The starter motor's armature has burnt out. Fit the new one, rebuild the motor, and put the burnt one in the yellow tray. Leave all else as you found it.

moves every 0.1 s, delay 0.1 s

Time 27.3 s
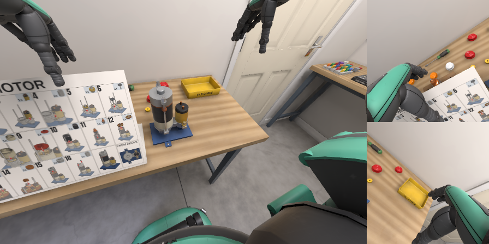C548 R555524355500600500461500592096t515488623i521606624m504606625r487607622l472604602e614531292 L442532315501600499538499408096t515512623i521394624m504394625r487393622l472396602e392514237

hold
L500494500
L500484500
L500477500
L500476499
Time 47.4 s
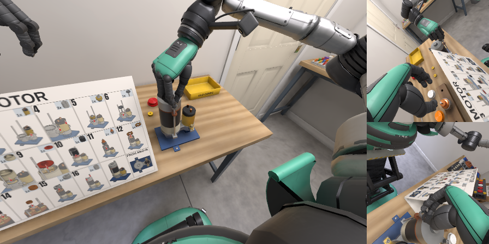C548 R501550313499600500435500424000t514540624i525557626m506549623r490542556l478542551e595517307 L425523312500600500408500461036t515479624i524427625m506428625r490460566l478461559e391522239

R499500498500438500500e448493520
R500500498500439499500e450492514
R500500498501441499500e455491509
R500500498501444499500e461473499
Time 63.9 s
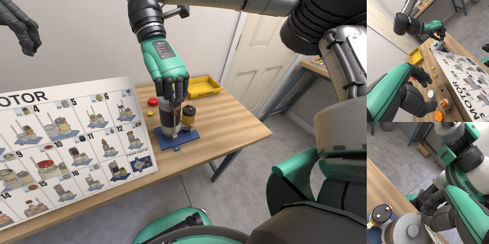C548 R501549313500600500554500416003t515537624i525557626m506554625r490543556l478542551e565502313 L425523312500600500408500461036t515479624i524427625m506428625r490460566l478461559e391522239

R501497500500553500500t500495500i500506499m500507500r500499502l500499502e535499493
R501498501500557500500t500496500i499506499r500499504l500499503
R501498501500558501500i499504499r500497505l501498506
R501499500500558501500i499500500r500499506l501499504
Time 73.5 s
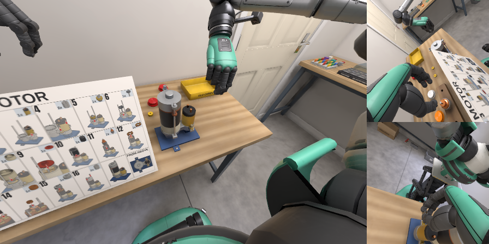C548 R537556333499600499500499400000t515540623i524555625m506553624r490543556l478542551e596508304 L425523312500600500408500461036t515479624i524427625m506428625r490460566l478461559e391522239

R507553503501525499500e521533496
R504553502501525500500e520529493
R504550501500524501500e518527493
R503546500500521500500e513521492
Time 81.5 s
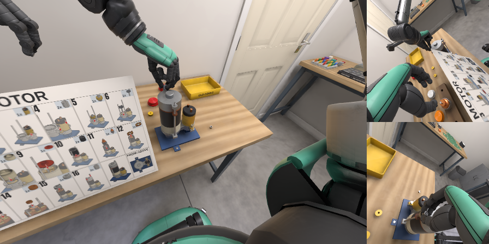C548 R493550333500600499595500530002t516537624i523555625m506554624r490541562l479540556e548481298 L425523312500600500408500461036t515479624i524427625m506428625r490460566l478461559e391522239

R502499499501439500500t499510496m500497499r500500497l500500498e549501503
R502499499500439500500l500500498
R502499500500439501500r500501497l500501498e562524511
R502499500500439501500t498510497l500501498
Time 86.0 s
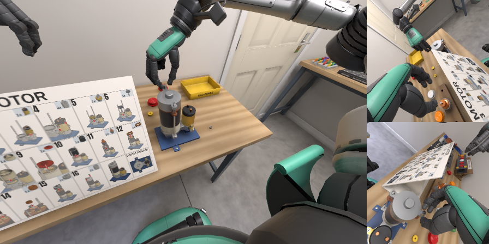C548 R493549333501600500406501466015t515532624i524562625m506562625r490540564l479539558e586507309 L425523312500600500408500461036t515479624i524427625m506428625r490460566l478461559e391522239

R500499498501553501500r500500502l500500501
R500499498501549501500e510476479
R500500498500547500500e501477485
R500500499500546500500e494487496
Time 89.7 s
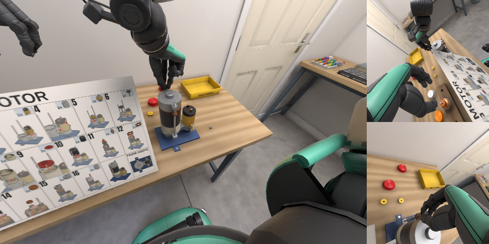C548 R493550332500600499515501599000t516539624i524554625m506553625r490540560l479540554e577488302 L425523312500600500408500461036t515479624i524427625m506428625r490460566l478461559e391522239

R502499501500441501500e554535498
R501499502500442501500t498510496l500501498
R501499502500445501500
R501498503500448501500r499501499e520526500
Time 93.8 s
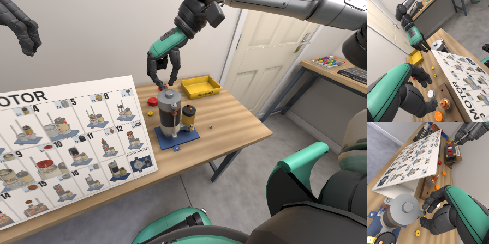C548 R493549333501600500400501499015t515531624i524562625m506562625r490541565l478540559e594504303 L425523312500600500408500461036t515479624i524427625m506428625r490460566l478461559e391522239

R500499498501549500500e509475480
R500500498500547500500l501499501e500478486
R499500499500545500500e494487496
R500501499500547499500e487498508
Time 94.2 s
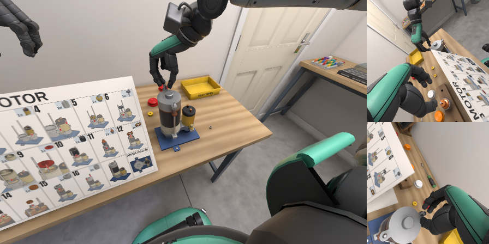C548 R494549333500600500422500563015t515531624i524562625m506562625r490540566l479539559e595497298 L425523312500600500408500461036t515479624i524427625m506428625r490460566l478461559e391522239

R499500500500552499500
R499500500500556500500
R499499499501558499500
R499499499500559499500
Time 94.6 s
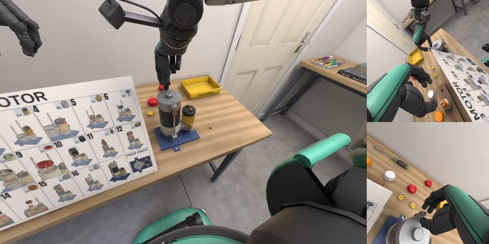C548 R494549333500600499490500600015t515531624i524562625m506562625r490540566l479539560e581489300 L425523312500600500408500461036t515479624i524427625m506428625r490460566l478461559e391522239

R499500499500559499500e441478500
R500501500500559499500
R500500500499558498500e444490497
R500501499499558499500e448495497
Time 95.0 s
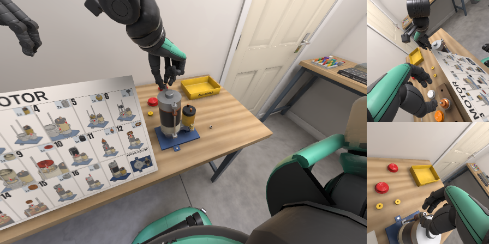C548 R494549333499600500568501573015t515531624i524562625m506562625r490540566l479539560e558482300 L425523312500600500408500461036t515479624i524427625m506428625r490460566l478461559e391522239

R499501499499558499500
R499502500499557499500
R499503500499554499500e472514506
R500502500500548499500e477507500
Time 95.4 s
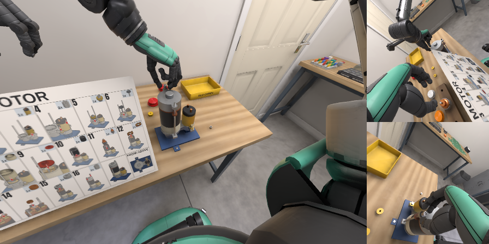C548 R493550333500600500600500499015t515531624i524562625m506562625r490540566l479539560e543486302 L425523312500600500408500461036t515479624i524427625m506428625r490460566l478461559e391522239

R500500500500530500500e486500496
R500499500
hold
hold
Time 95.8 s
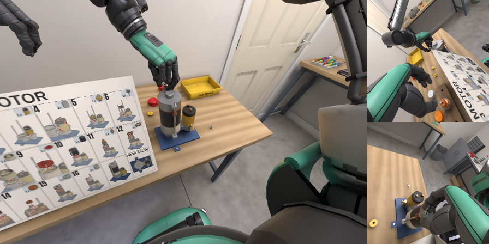C548 R493550333500600500596500472015t515531624i524562625m506562625r490540566l479539560e539486301 L425523312500600500408500461036t515479624i524427625m506428625r490460566l478461559e391522239

R500500500500500500500
R500500500
Rt500505500i500496500m501495500
R501500500500499500500
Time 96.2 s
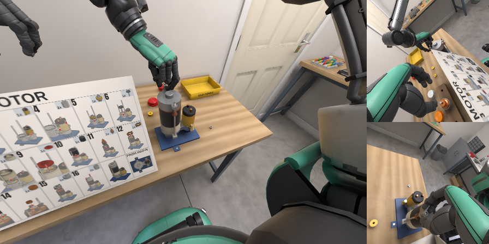C548 R493550333500600500596500472014t515532624i524561625m506561625r490540566l479539560e539486301 L425523312500600500408500461036t515479624i524427625m506428625r490460566l478461559e391522239

Ri500496500m500495500
R500500500500499500500t500504500i500496500m500495500
R500500500500498500500t500499500i500496500m500495500
R500500500500498500500i500496500m500499500
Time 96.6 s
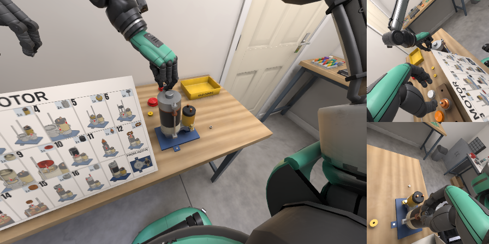C548 R493550333500600500597500474005t515536625i524556625m507556626r490540566l479539560e539486301 L425523312500600500408500461036t515479624i524427625m506428625r490460566l478461559e391522239

R500499500500489500500i500495500
R500500500500473500500t500505499i499499499m499496498
R500500499500457500500t501510498i499498499m499494498r500500498l500501498
R501499499500447501500t501510497i499498498r500500497l501500497e525484491
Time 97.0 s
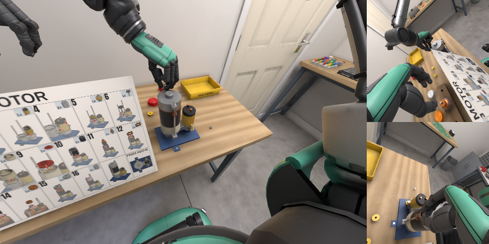C548 R493550333500600499600500500003t515536624i524554625m506554626r490540566l479539560e541484300 L425523312500600500408500461036t515479624i524427625m506428625r490460566l478461559e391522239

R501499499501441501500t500509497i499496499m500495498r500500497l501500497
R501499499501439500500t499510497r500500497l501500497
R502499499500440500500i499496499r500500497e553507507
R502499499500440500500i499495498r500500497l500500498e561521513
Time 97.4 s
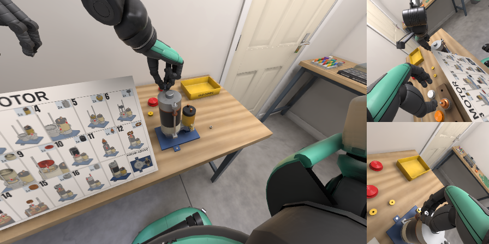C548 R493550333500600500556500583000t517538624i524554625m506553625r490540561l479539555e561481299 L425523312500600500408500461036t515479624i524427625m506428625r490460566l478461559e391522239

R502499500500440501500t498509497r500500497l500500498
R502499501500440501500l500500498
R502498501500440501500i499496498r500501497l500501498
R502499501500441501500
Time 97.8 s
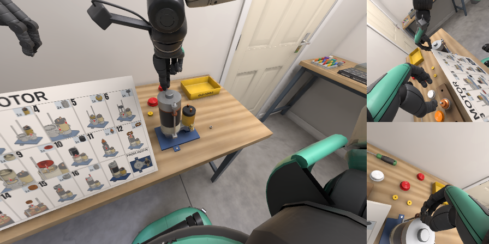C548 R493550332501600500482501598000t517538624i524554625m506553625r490540559l479540553e580489302 L425523312500600500408500461036t515479624i524427625m506428625r490460566l478461559e391522239

R501499502500444501500t497510497i499494498m500494498l500501499e537534498
R501499502500447501500
R501499502500449501500r499501499l500501499
R500499503499449501500e503530511
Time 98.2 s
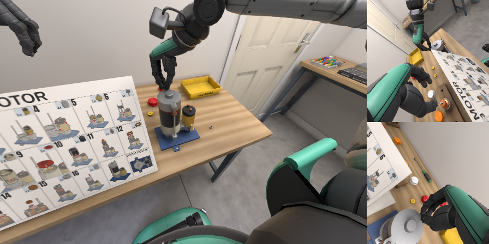C548 R493550333501600501411500546000t516538624i524554625m506552626r490541557l478541552e597506302 L425523312500600500408500461036t515479624i524427625m506428625r490460566l478461559e391522239

R500499503499448500500e491535519
R501500503499445500500t497511496i498495498r500502499
R500500503498442500500
R499500502498440500500
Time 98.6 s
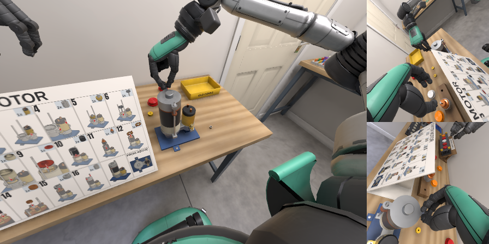C548 R493550333501600502405502469000t516539624i524556626m506552626r490543556l478542551e590517310 L425523312500600500408500461036t515479624i524427625m506428625r490460566l478461559e391522239

R498500501498439501500e451504521
R498500501498439500500
R498500500498439499500e443497512
R498500499498446499500
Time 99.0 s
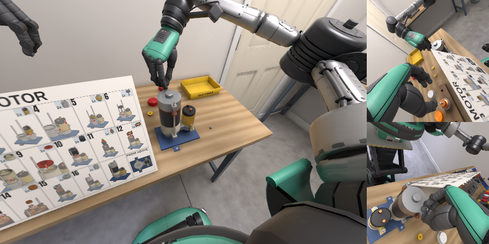C548 R493549333499600501464501407000t515539624i524556626m506552626r490543556l478542551e569518317 L425523312500600500408500461036t515479624i524427625m506428625r490460566l478461559e391522239

R499500499499456499500t498509497i498492497m500496497e459495503
R499500498499462499500e467479497
R499500498499463499500e468456487
R499500499500461500500t498508497i498494498m500497499e465444478
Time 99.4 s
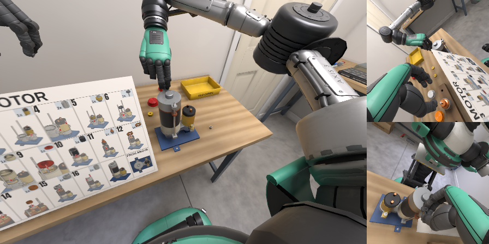C548 R493550333500600500517500401000t515539624i524555625m506551625r490543556l478542551e557514317 L425523312500600500408500461036t515479624i524427625m506428625r490460566l478461559e391522239

R500499499500460500500t498509497e465449473
R500499499500466500500t498508497i498495498m500498499e471465477
R500499500500481499500t498507497i498494497
Rt498508497
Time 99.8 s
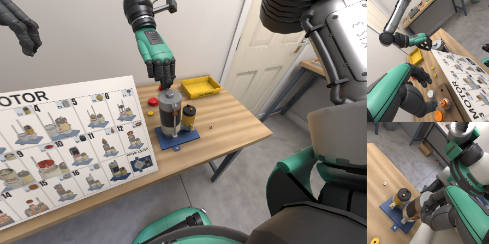C548 R493549333500600500563500422000t515538624i524556626m507551625r490543556l478542551e544494308 L425523312500600500408500461036t515479624i524427625m506428625r490460566l478461559e391522239

Rt498507498i499494498
Rt498508497i499493498
Rt499505499i499496499m500499500
Rt500501500i499500500m500499500
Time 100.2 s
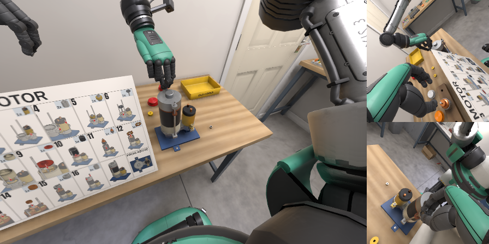C548 R493549333500600500564500423000t515539624i524555625m506552625r490543556l478542551e543493307 L425523312500600500408500461036t515479624i524427625m506428625r490460566l478461559e391522239

R501499500500504500500t500499500i499501500m500501500
R501499500500513500500t500498500i500502500m500502500e509507506
R501498501500525500500t500498499i500502499m500502499e518515512
R501498501500541501500t500498499i500502499m500503499e529517514
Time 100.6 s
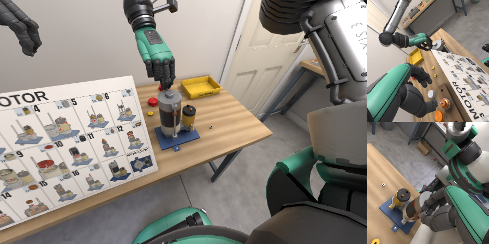C548 R493549333500600500549500413005t515536624i524558626m506554625r490543556l478542551e546497310 L425523312500600500408500461036t515479624i524427625m506428625r490460566l478461559e391522239

R501498501500553500500t500496500i500505500m500509500r500498502l500499501e541517511
R502498500499558500500i500505500m500509500r500499504l500499503e550520510
R502498500499558500500i500503500r500497504l501497504e556522506
R501499500500558501500i500499500m500501500r500499506l501499505e559522500
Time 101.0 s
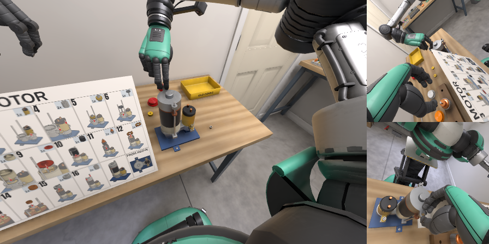C548 R493549333501600500472500404016t515533624i524563625m507564625r490541559l478540554e565505314 L425523312500600500408500461036t515479624i524427625m506428625r490460566l478461559e391522239

R501499499500559501500t500499500r500499503
R501499499500559501500i500499500r500500502l500500503
R501498499500558501500m500499500r500500502e547494478
R500498499501558501500l500500502
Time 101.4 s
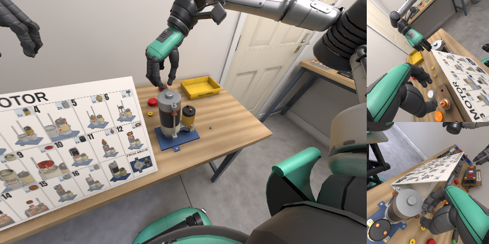C548 R493549334501600500409501458015t515532624i524562625m506563625r490540563l478539558e587507308 L425523312500600500408500461036t515479624i524427625m506428625r490460566l478461559e391522239

R500499498501557501500r500500502
R500499498500553501500r500500502e520481477
R499499498500549501500
R499499498500546500500e500477486
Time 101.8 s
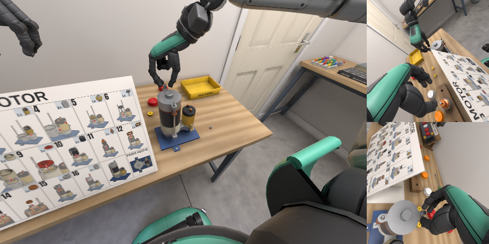C548 R494549333500600500406500535015t515532624i524562625m506562625r490540566l478539559e596499299 L425523312500600500408500461036t515479624i524427625m506428625r490460566l478461559e391522239

R499499498500545500500e494489497
R500500498500547499500e487497507
R500500499500552499500e475490510
R499500500500556500500
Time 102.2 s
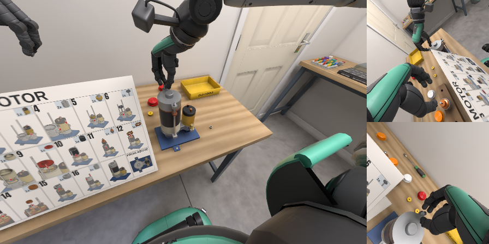C548 R494549333500600499450501587015t515532624i524562625m506562625r490540566l478539559e591495300 L425523312500600500408500461036t515479624i524427625m506428625r490460566l478461559e391522239

R498499499500558500500e450468502
R498500498500559499500
R499500499500559498500e440476500
R500500500500559498500
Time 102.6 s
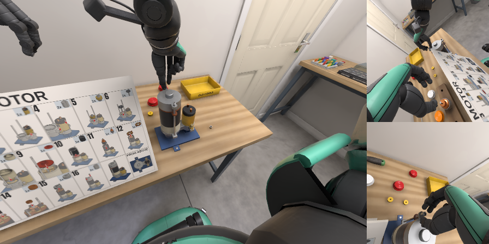C548 R493549333499600500532500595015t515532624i524562625m506562625r490540566l478539559e570484301 L425523312500600500408500461036t515479624i524427625m506428625r490460566l478461559e391522239

R500500500499558499500e445490497
R500502499499558499500
R499501499499558499500e455504500
R499502499499557499500
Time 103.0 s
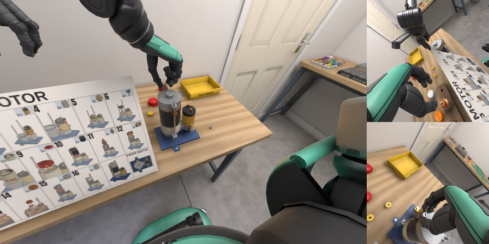C548 R493549333500600500592500538015t515532624i524562625m506562625r490540566l478539559e549482300 L425523312500600500408500461036t515479624i524427625m506428625r490460566l478461559e391522239

R499502500500555500500
R500502500500549500500e478509503
R500501500500529500500
R500499500500510500500e494498497
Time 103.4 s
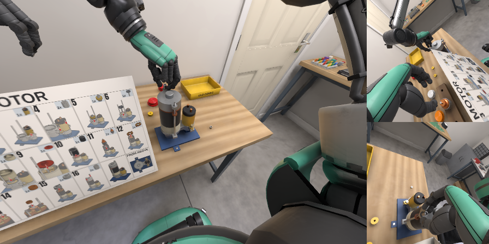C548 R493549333500600500596500473015t515532624i524562625m506562625r490540566l478539559e540486301 L425523312500600500408500461036t515479624i524427625m506428625r490460566l478461559e391522239

hold
hold
Rt500503500i500497500m500497500
R500500500500499500500t500504500i500496500m500495500
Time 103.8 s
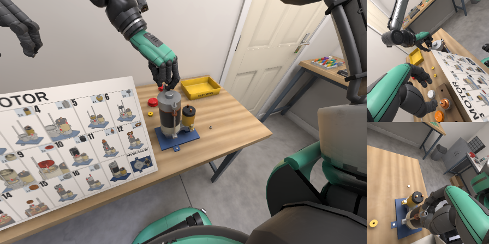C548 R493550333500600500596500472014t515532624i524561625m506561625r490540566l478539559e539486301 L425523312500600500408500461036t515479624i524427625m506428625r490460566l478461559e391522239

R500500500500498500500t500504500i500495500
Rt500504500i500495500m500495500
R500500499500498500500t500504500i500495500m500495500
R500500499500495500500t499500500i500495500m500495500
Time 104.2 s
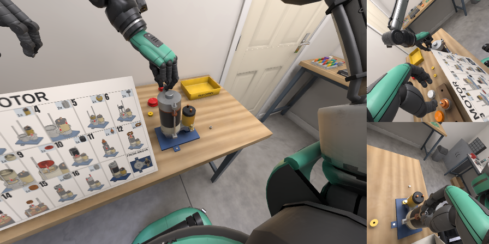C548 R493550333500600500597500475004t515536625i524556626m507556626r490540566l478539559e539486301 L425523312500600500408500461036t515479624i524427625m506428625r490460566l478461559e391522239

R500499499500481500500t500502499i499499499m500499499
R500499499500465500500t500507497i499498498m499498498r500500499l501500499
R501499499500452500500t501512496i498497498m499497497r500500497l501500497e520486492
R501499499500444500500i499495498m500496498
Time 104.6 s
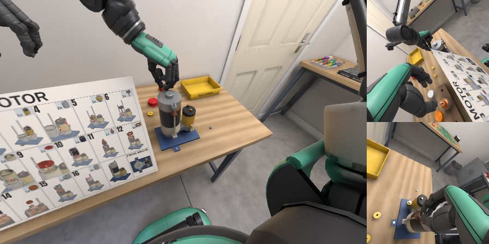C548 R493550333500600500598500520001t516538624i524555625m506554624r490540565l479539558e544482299 L425523312500600500408500461036t515479624i524427625m506428625r490460566l478461559e391522239

R502499499500440501500r500500497l501500497
R502499499500439501500t500509497m500497499r500500497e551501503
R502499500500439500500l500500498
R501499500500440500500r500500497l500500498e561523511
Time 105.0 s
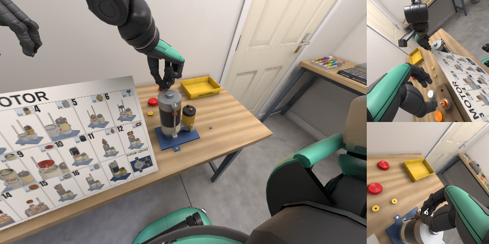C548 R493550332500600499546501589001t516539624i524555625m506554624r490540561l479539555e564481299 L425523312500600500408500461036t515479624i524427625m506428625r490460566l478461559e391522239

R501498500501440501500
R502499501500440501500r500501497l500501498
R502499501500440501500
R501499502500442501500e544535497
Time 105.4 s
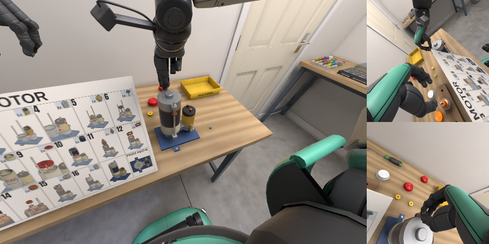C548 R493550332501600500461501592000t516539624i524555625m506554624r490541558l479540553e588496302 L425523312500600500408500461036t515479624i524427625m506428625r490460566l478461559e391522239

R501499502500445501500r499501499l500501499
R501499502500448501500
R500499502500449501500
R500499503499449501500t499509497i498495498r500501499l500501499e497533515
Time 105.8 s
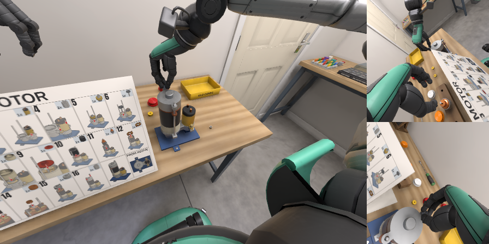C548 R493550333501600501407501538000t516539624i524555625m506554624r490541557l478541552e597508302 L425523312500600500408500461036t515479624i524427625m506428625r490460566l478461559e391522239

R500499503499447500500e486534521
R499500503499444500500
R498500502498441500500
R498500502498439500500e452505523
